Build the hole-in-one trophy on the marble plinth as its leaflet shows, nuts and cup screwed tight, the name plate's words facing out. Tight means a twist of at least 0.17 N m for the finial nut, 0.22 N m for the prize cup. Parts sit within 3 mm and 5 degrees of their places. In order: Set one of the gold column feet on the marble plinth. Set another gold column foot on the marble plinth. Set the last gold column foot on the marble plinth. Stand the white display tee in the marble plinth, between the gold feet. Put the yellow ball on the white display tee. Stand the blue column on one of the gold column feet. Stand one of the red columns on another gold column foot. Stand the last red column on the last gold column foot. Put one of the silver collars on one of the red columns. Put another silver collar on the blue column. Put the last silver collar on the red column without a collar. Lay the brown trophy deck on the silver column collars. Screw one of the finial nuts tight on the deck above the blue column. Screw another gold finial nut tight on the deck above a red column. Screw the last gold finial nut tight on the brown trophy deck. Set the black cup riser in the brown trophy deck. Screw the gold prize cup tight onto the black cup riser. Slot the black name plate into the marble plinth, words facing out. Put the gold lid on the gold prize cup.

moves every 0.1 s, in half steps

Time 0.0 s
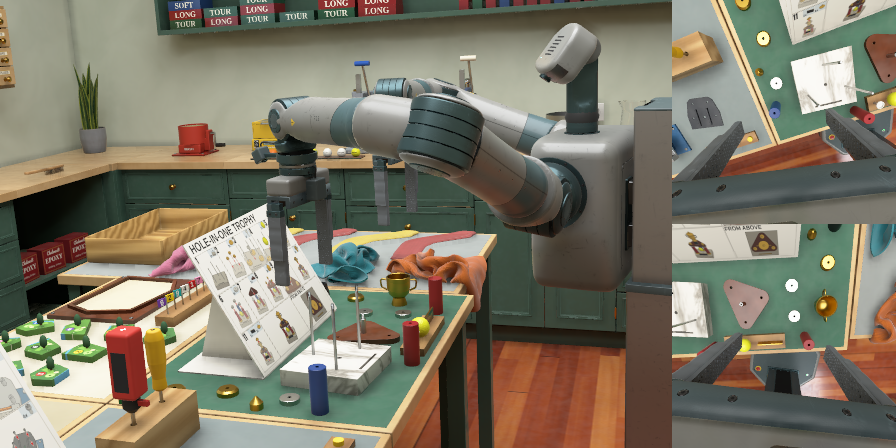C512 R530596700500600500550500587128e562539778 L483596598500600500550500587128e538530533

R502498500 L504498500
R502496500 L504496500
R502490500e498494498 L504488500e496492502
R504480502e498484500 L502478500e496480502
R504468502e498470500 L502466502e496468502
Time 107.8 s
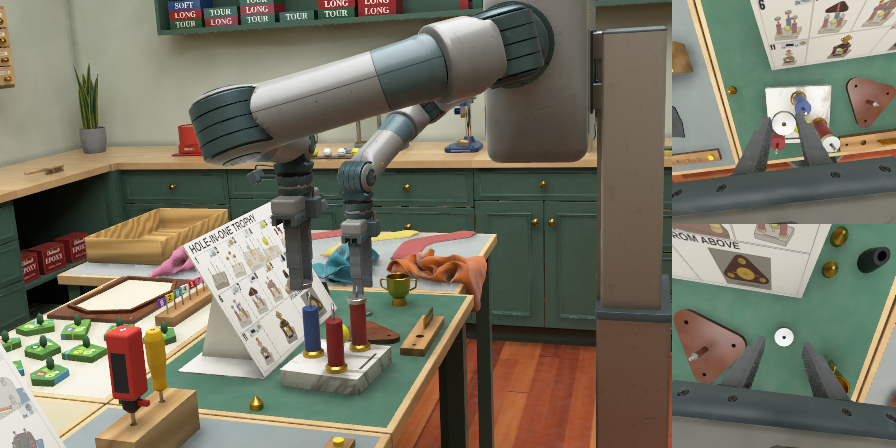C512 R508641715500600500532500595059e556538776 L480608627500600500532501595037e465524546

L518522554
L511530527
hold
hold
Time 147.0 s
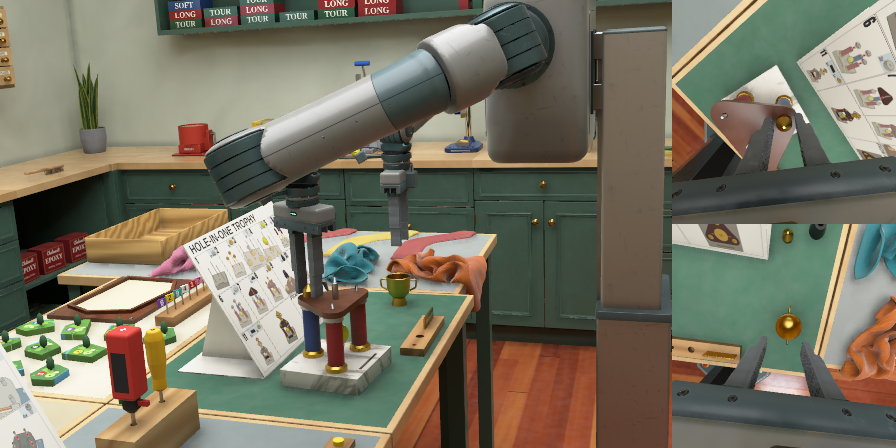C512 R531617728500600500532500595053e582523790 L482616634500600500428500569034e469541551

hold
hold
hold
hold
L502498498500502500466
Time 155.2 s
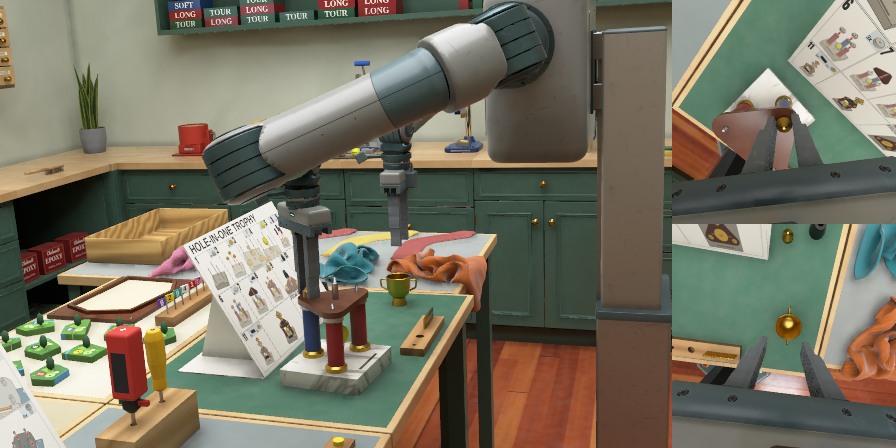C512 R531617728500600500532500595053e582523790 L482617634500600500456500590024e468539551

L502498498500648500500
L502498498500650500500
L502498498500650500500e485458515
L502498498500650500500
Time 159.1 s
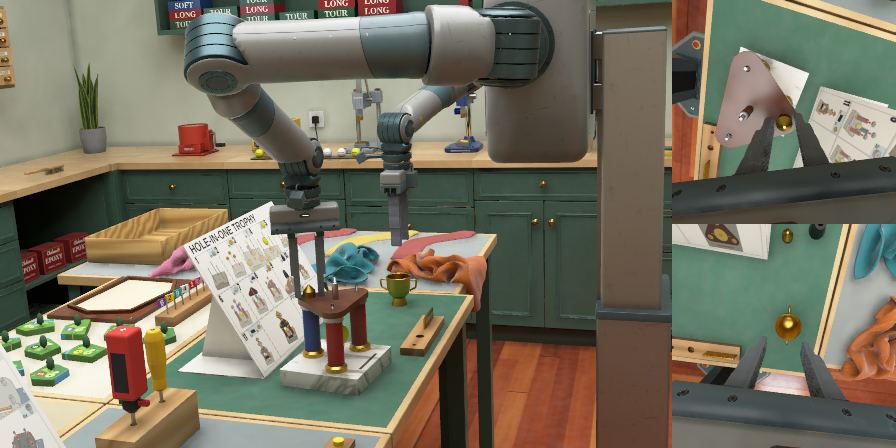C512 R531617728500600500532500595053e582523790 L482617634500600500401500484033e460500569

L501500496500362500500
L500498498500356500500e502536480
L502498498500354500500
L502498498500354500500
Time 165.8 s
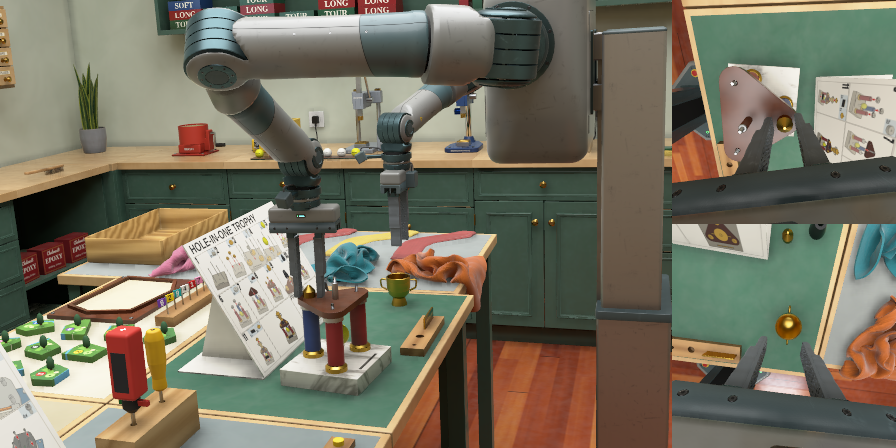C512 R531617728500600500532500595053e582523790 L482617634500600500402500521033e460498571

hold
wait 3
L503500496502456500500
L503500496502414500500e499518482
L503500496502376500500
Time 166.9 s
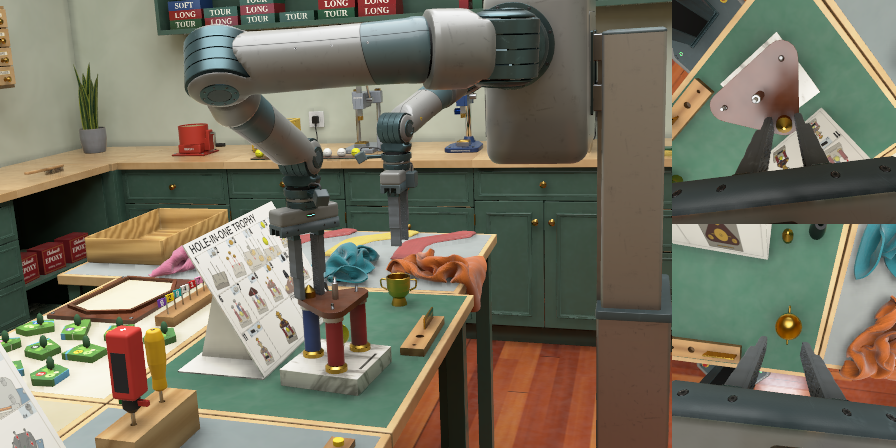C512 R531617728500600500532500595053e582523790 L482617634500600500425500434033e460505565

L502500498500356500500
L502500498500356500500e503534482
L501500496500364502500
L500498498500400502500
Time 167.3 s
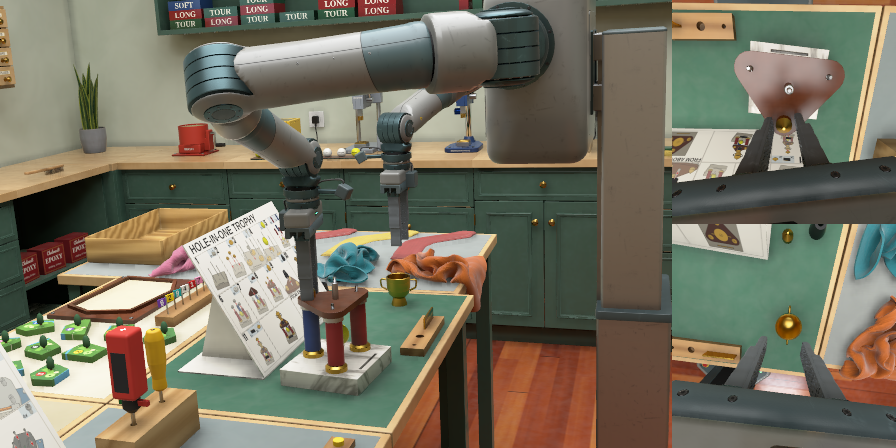C512 R531617728500600500532500595053e582523790 L482617634500600500493500400033e460510562

hold
hold
hold
hold
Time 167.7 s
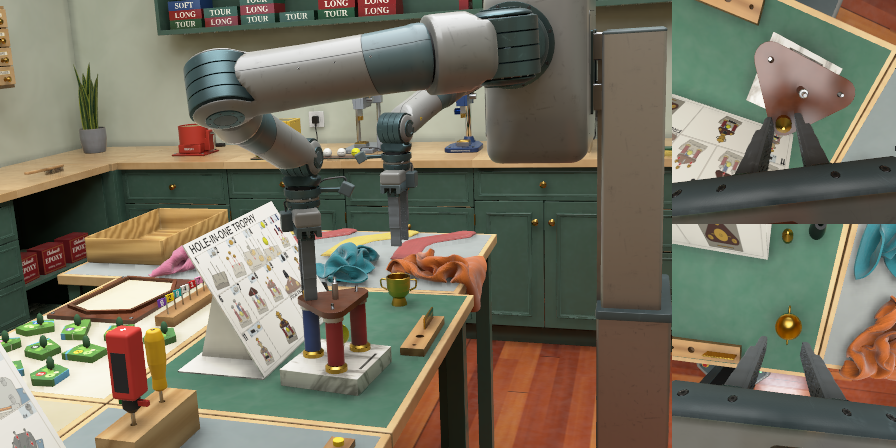C512 R531617728500600500532500595053e582523790 L482617634500600500517500402033e460512561

hold
L503500496502500500467
hold
hold
L503500496500500500500
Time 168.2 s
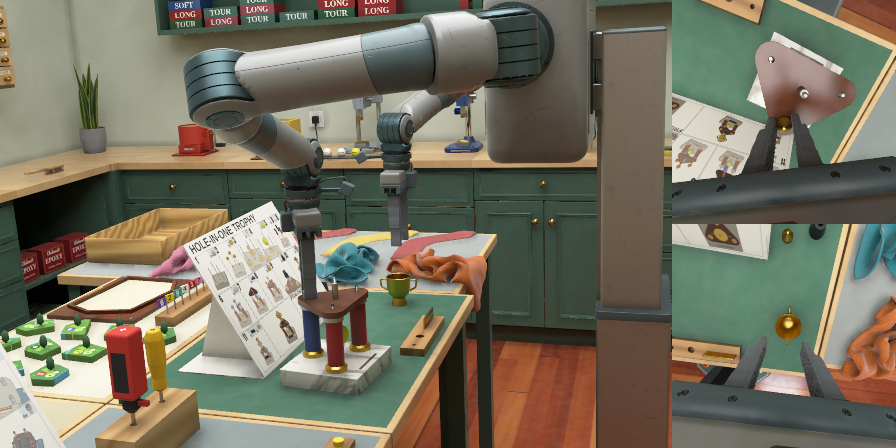C512 R531617728500600500532500595053e582523790 L482617634500600500517500402024e461512561

L503500496500514500500
L503500496500540500500
L503500496500566500500
L503498496500584500500
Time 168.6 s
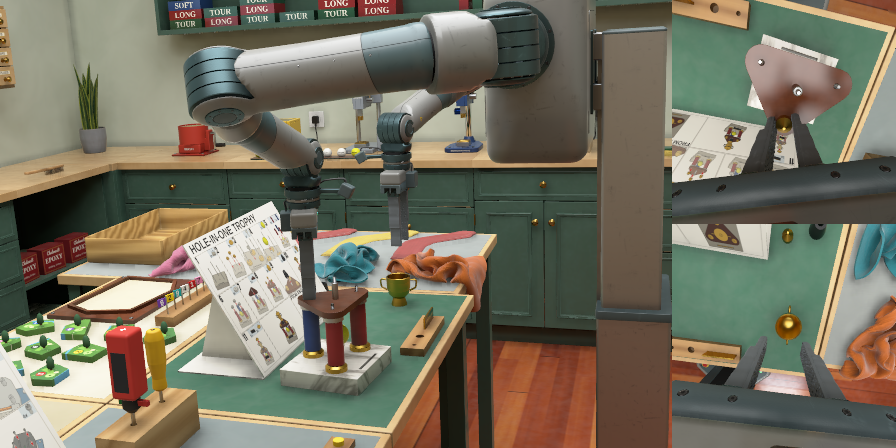C512 R531617728500600500532500595053e582523790 L482617634499600500497500400024e460511561

L503498496500574500500
L501498496500550500500
hold
L501498496500510500500
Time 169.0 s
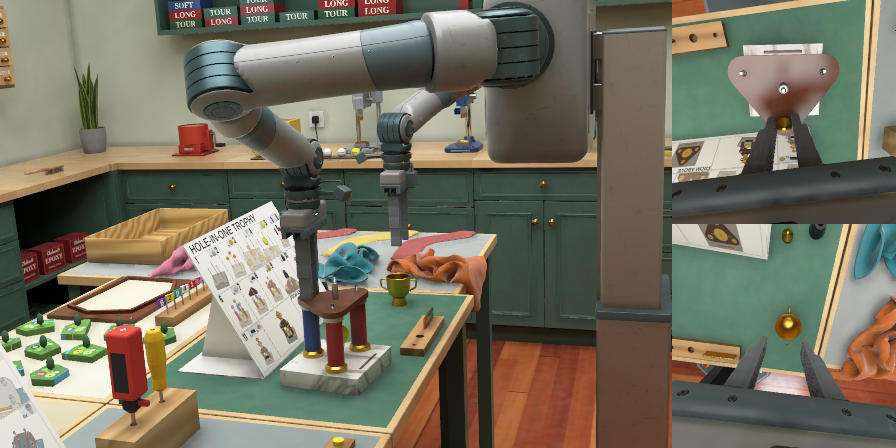C512 R531617728500600500532500595053e582523790 L482617634500600500470500404024e460509562

hold
hold
L501498496500528500500
L501498496500556500500
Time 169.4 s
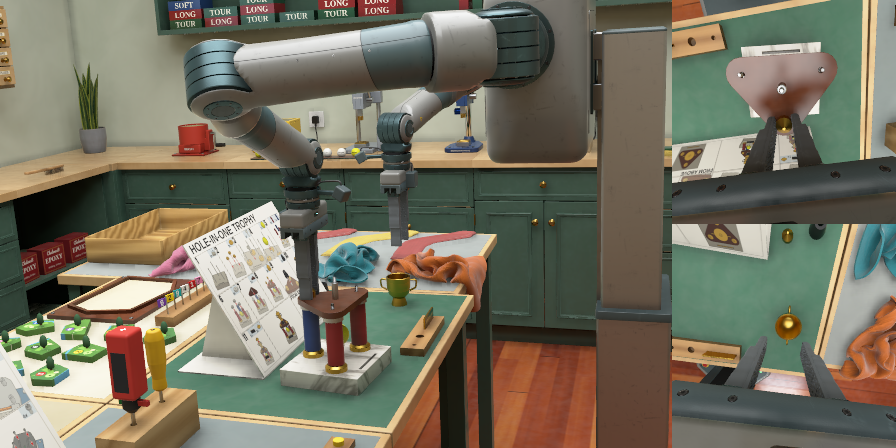C512 R531617728500600500532500595053e582523790 L482617634500600500464500407024e460509562

L501498496500578500500
L501498496500582500500e498476520
L503498496500562500500
hold
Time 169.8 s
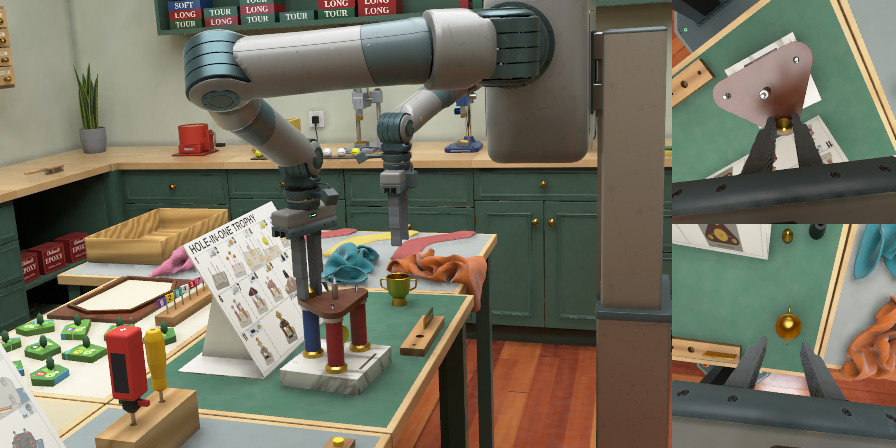C512 R531617728500600500532500595053e582523790 L482617634500600500431500428024e460506564

L500498498500516500500
hold
hold
hold
hold
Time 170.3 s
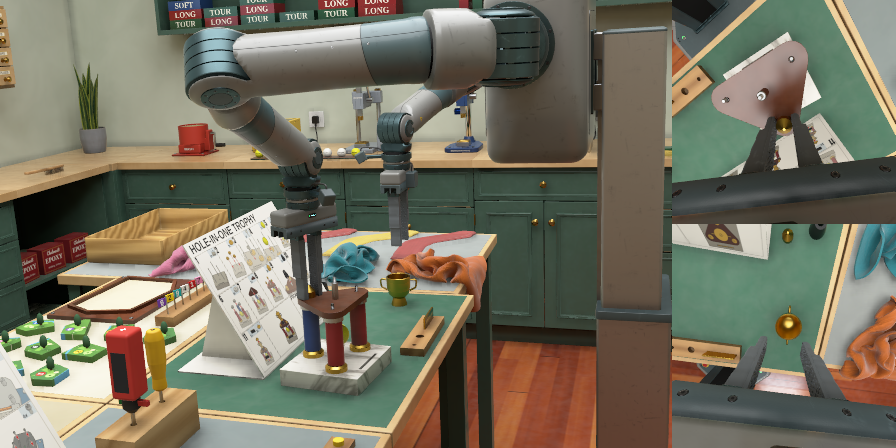C512 R531617728500600500532500595053e582523790 L482617634500600500428500431024e460505565

L500498498500528502500
L500498498500554502500
L500498498500578502500
L503498496500582500500
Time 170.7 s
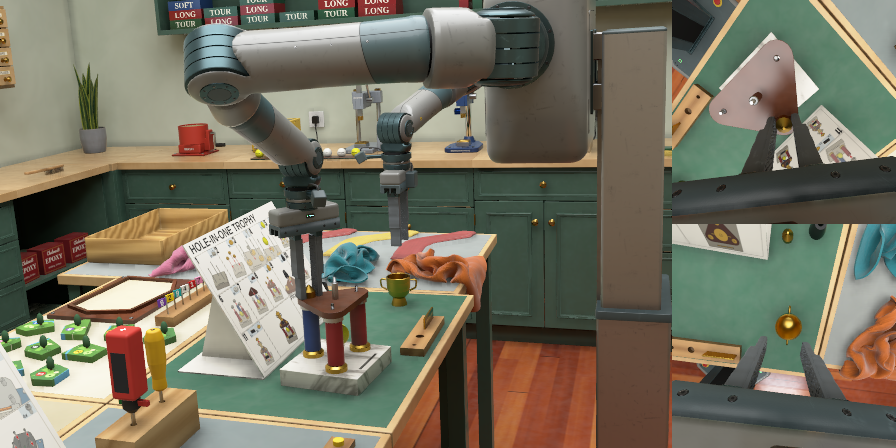C512 R531617728500600500532500595053e582523790 L482617634500600500412500453024e460503566

L503498496500562500500
L502498498500536500500
hold
hold
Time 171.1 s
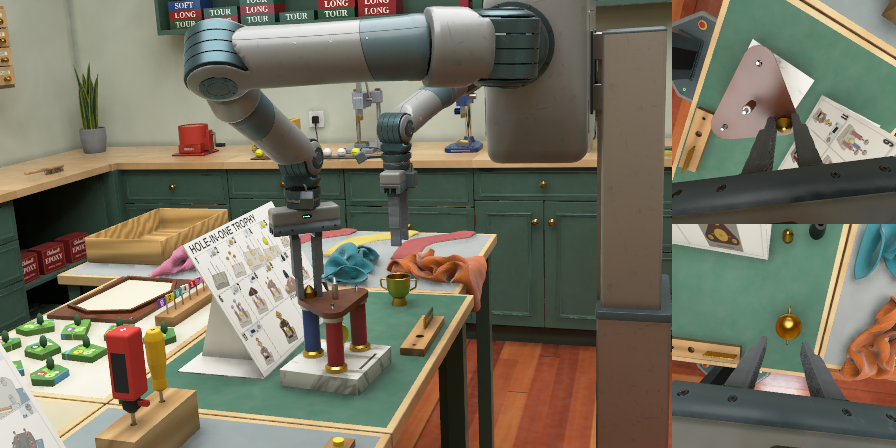C512 R531617728500600500532500595053e582523790 L482617634500600500404500472024e460502568

hold
hold
L502498498500528500500
L502498498500556500500
L502498498500580500500
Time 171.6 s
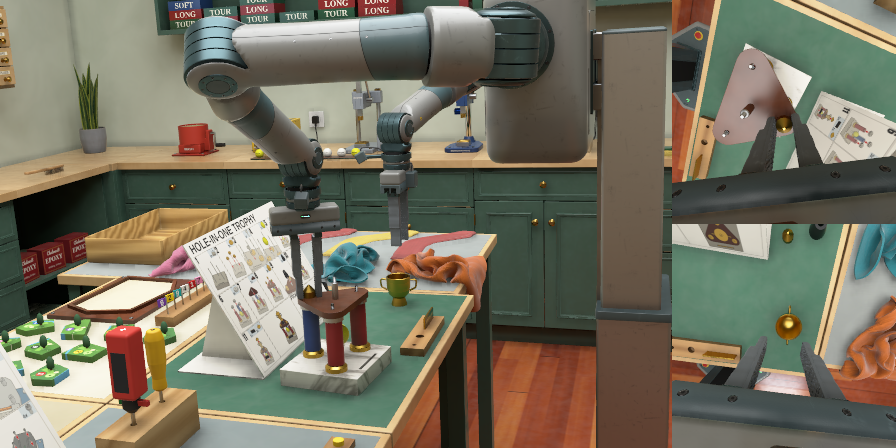C512 R531617728500600500532500595053e582523790 L482617634500600500401500488025e460501568

L502498498500584500500e500476520
L502498498500562500500
hold
L503498496500514500500
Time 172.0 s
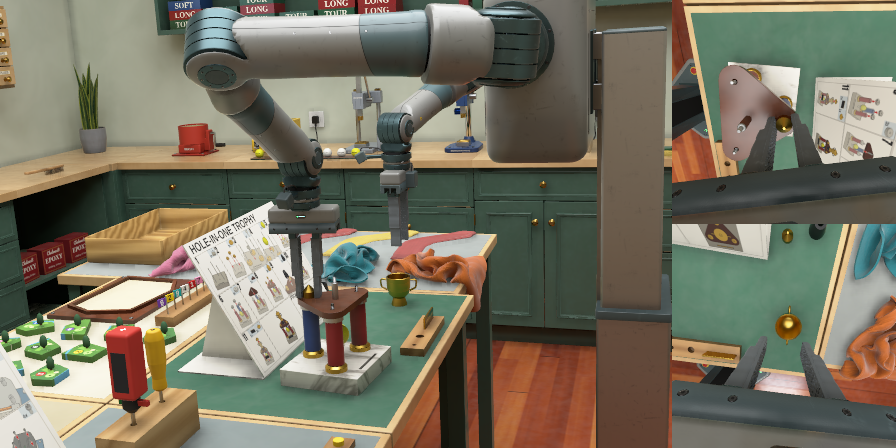C512 R531617728500600500532500595053e582523790 L482617634500600500402500520024e460498571

hold
hold
hold
R500498498500500500493 L503498496500500500515
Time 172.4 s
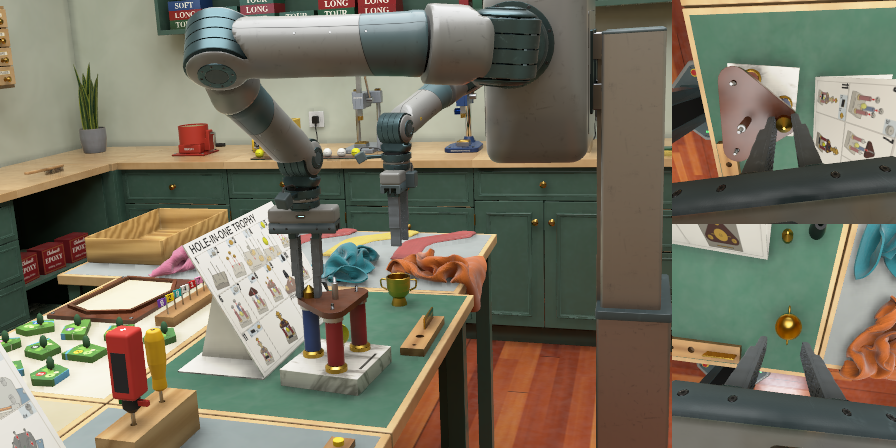C512 R531617728500600500532500595053e582523790 L482617634500600500402500521027e460497571

hold
hold
hold
R500488498 L500486498
R498468498 L501464496
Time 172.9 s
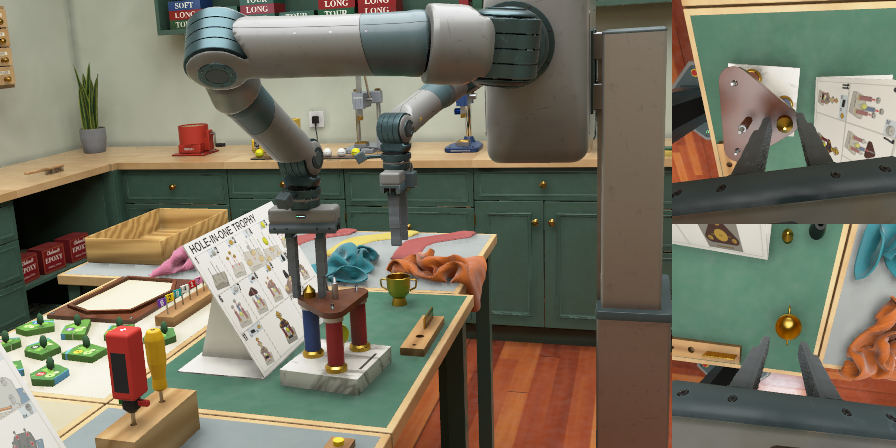C512 R531617728500600500532500595046e582523790 L482617634500600500402500521039e460497571

R479456504501490506500 L494428487500492500500
R443456514504476513500 L483388472500480500500
R407482521504462521500 L467366449500460500500
R379516526505454525500 L449366423500442500500e530432363
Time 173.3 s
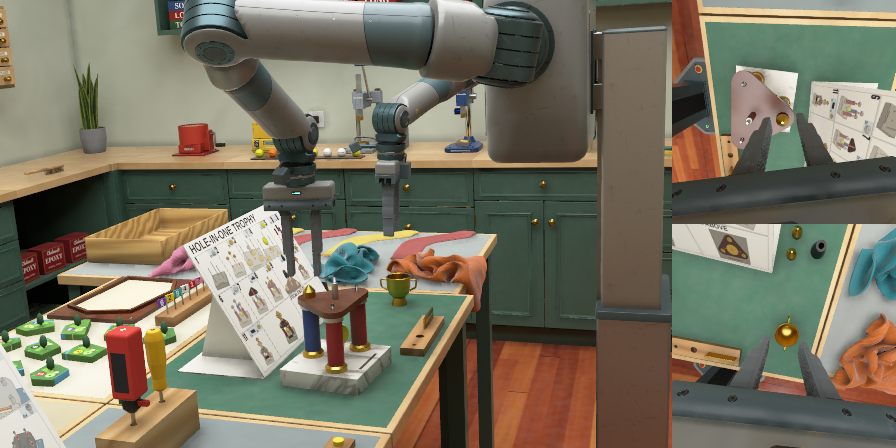C512 R524611730494600501522501597046e581520791 L480603631499600500401499512039e461487563

R367546528505450529500 L437382403500426500500
R360564529502446531500 L427398391500416498500
R358570530500446535500e466528486 L424408384500410498500e553490345
R360574531498444534500e463528483 L424412384500410500500e558496354
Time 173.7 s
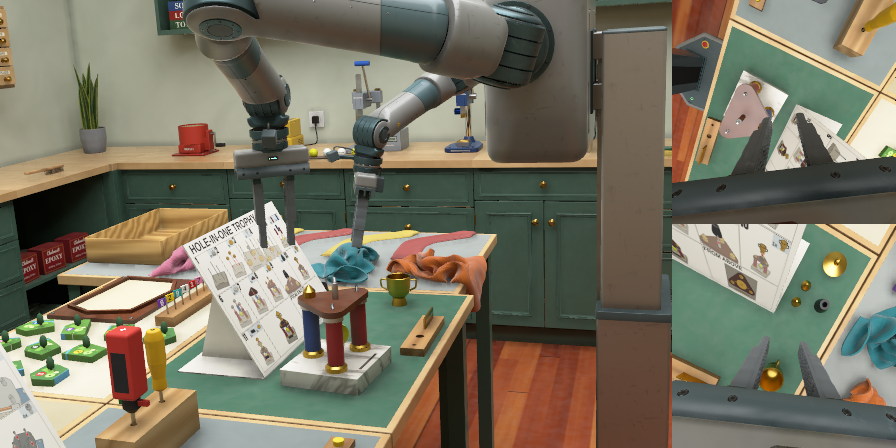C512 R502619734479598498494501600046e576523789 L469585615500600500405500470039e468480539

R375582528496450532500 L427428387500412500500e555504378
R396592521497460526500 L432456396498420500500e549502401
R430592515496472520500 L446492417498436500500
R460580509 L465522447498458500500
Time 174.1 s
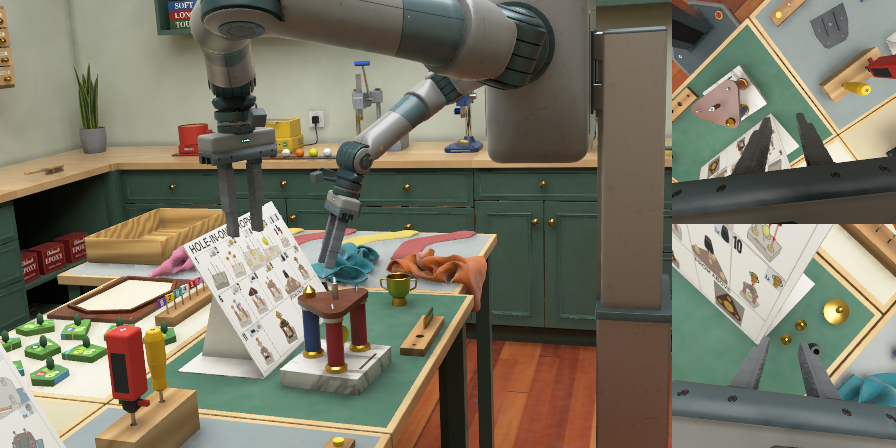C512 R485633738468594489470501595046e570529785 L458577599500600501427501431039e477480520

R483554503 L485530473
L496524489
R502512500
L502502498
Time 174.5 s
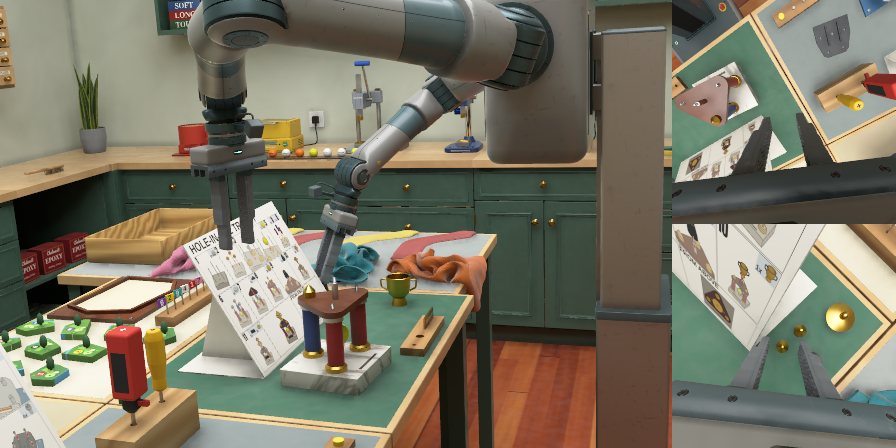C512 R482640739465593487467501595046e569533784 L455581595500600500434500425039e477483518

hold
hold
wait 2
R502498500 L502498500
R504498501 L502498502
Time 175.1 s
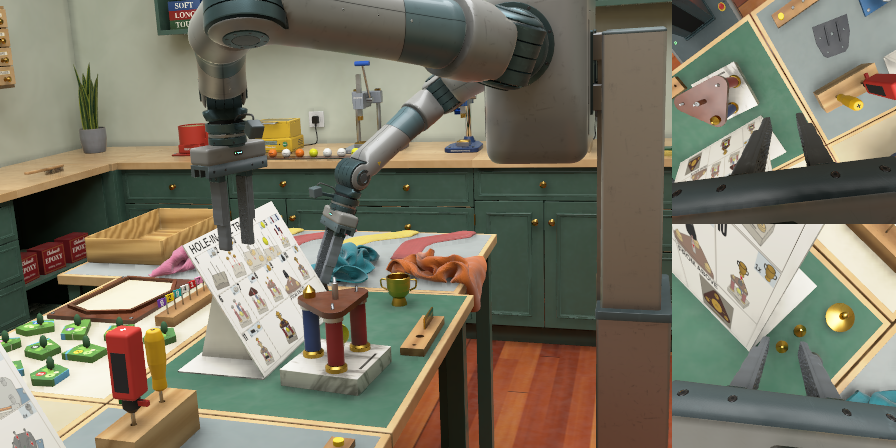C512 R482640739465593488467500595046e569533784 L455581595500600500434500425039e477483518

hold
hold
R502498500
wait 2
R502516498
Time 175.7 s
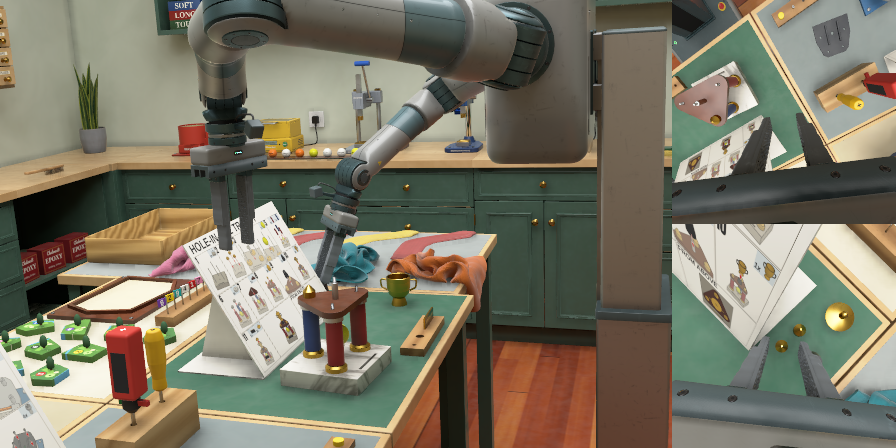C512 R482640739465593488468500595046e569533784 L455581596500600500434500425039e477483519

R502536498
R503558496
R502568498
R502562498
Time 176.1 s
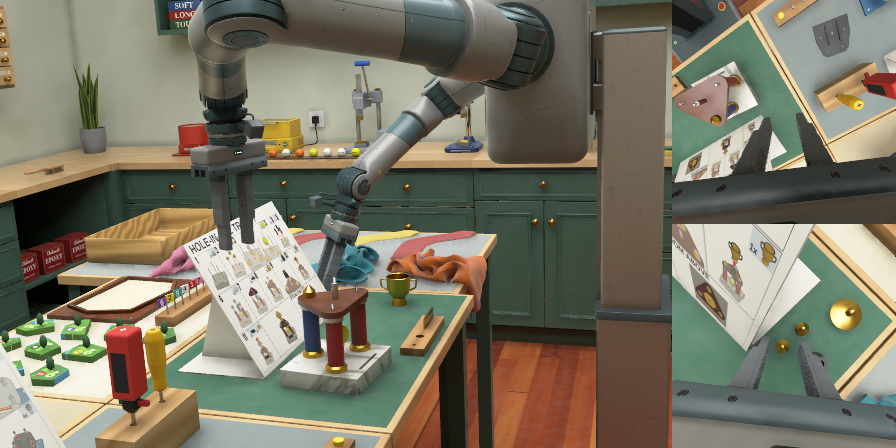C512 R482648739465593487467501595046e567537782 L455581596500600500434500425039e477483519

R502546498
R502526498
hold
hold
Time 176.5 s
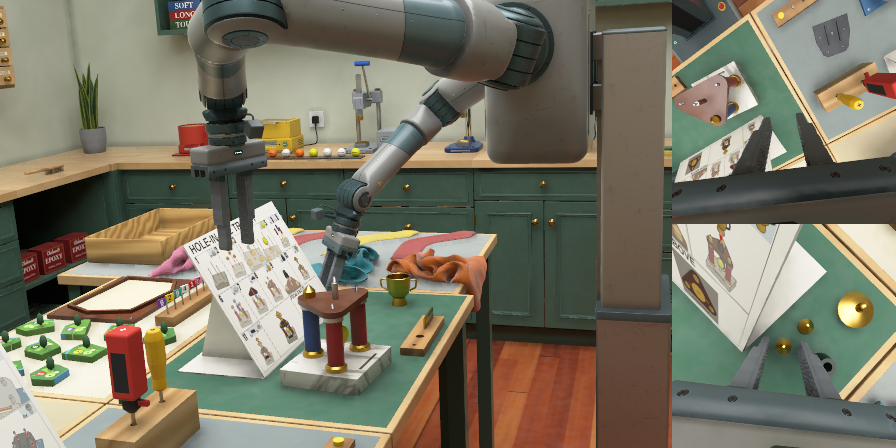C512 R482654739465593488467501595046e566541780 L455581596500600500434500425039e477483519

hold
hold
R502498500500498500460
R502498500500498500460
R502498500502500500465
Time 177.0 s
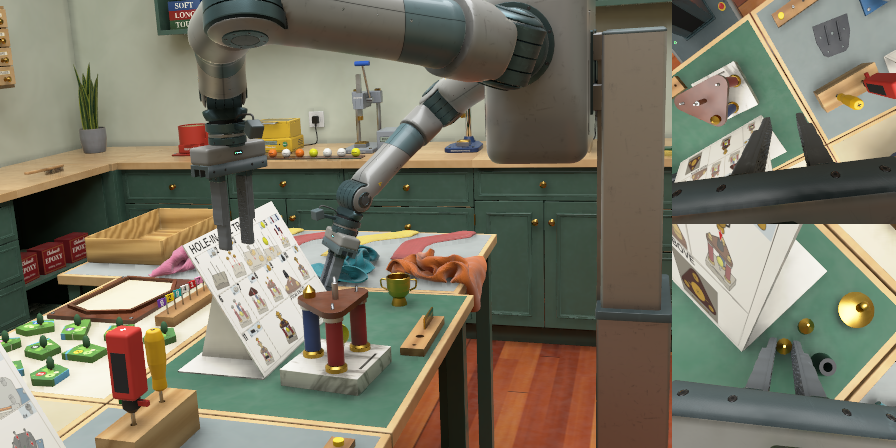C512 R482654739465593487467500594024e566540780 L455581596500600500434500425039e477483519

hold
R502488498
R502468498500500500500
R500432498
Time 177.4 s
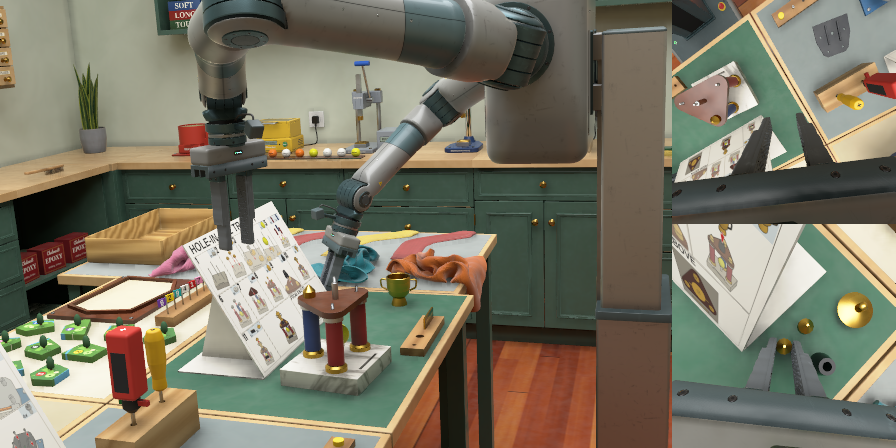C512 R482653739465593488467500594024e567540780 L455581596500600500434500425039e477483519

R502390498
R503356493500498500500e518420532
R506338479500494500500e518410532
R510338455498488500500
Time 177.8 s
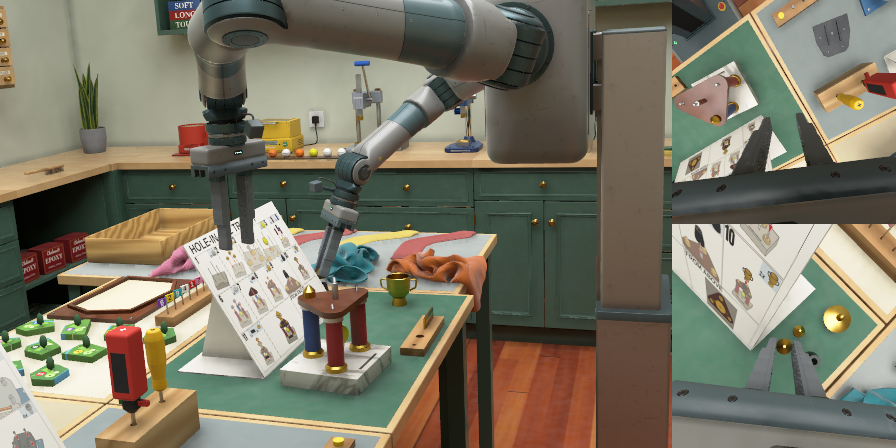C512 R482634738465593488467499594024e570529785 L455581596500600500434500425039e477483519

R517350428498480500500
R524372395498472500500
R531400367500464498500
R536428348500458498500
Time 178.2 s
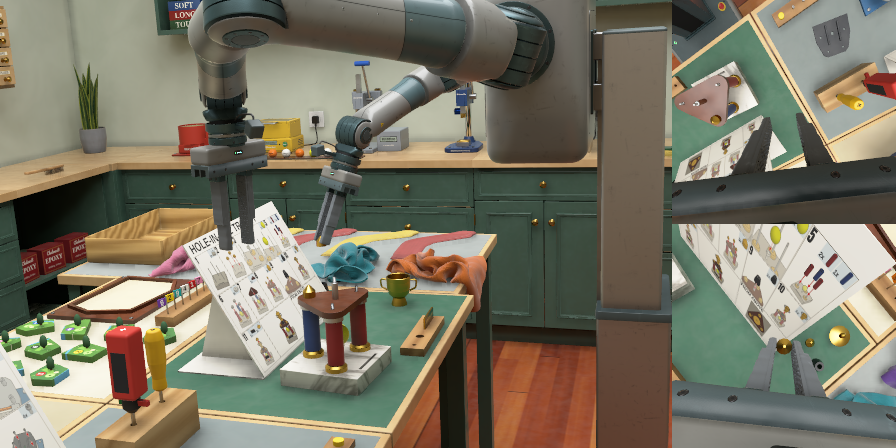C512 R485612725466593483455500589024e569520787 L455581596500600500434500425039e477483519

R539452336500456498500
R540466330500454500500e412502459
R540474328500454500500e401502451
R542476327498454500500
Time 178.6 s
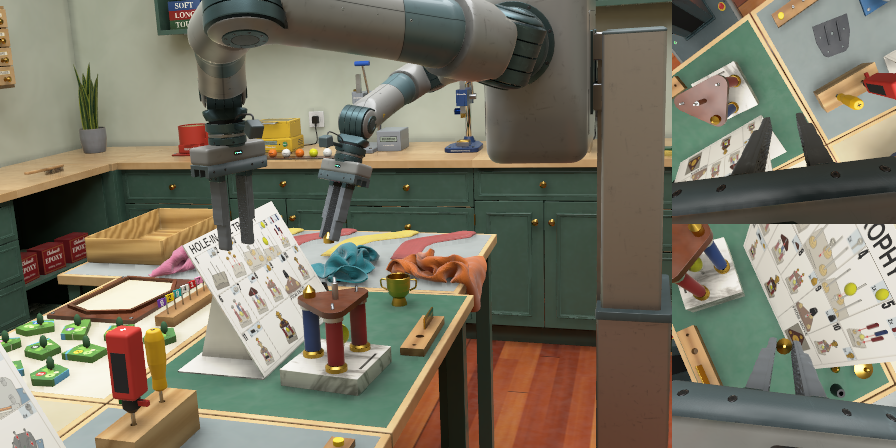C512 R491606699472593477435499576024e557520782 L455581596500600500434500425039e477483519

R542476327498454500500
R542476329498454500500
R542476329500452500500
R542478329500452500500
